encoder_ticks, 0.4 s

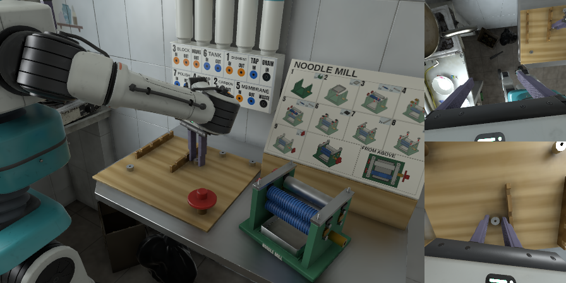R joints 62 38 -76 82 -111 83 -119, 507 -227 26, 0 0 -100, 31 95 0, 36. L joints 132 55 -95 116 -54 105 -115, 331 230 406, 0 0 -100, 0 -100 0, 128. Torso joints 401. Base. Camera -250 -695 578, 77 42 -47, 49 -87 2
2751,2478,1181,2983,784,2994,694,36,3555,2672,964,3371,1428,3243,741,128,401,0,0,2048

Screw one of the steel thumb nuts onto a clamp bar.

2751,2478,1181,2984,784,2994,694,0,3555,2672,964,3371,1428,3243,741,128,401,0,0,2048
